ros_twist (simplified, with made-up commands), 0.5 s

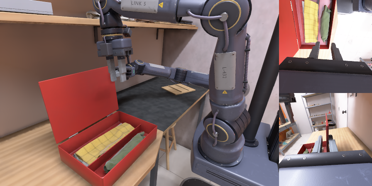R 572 202 261, 1 100 0, 100 -1 -9, 17. L 395 353 317, -14 0 -99, -99 1 14, 32. Base. Camera 56 736 471, 51 -77 -38, -83 -56 2

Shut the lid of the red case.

right_twist: {linear: {x: -0.094, y: 0.001, z: -0.001}, angular: {x: 0.00, y: -0.50, z: 0.01}}
right_gripper: {position: 0.017}
left_twist: {linear: {x: 0.000, y: 0.000, z: 0.000}, angular: {x: 0.00, y: 0.00, z: 0.00}}
left_gripper: {position: 0.032}
cmd_vel: {linear: {x: 0.000, y: 0.000}, angular: {z: 0.000}}
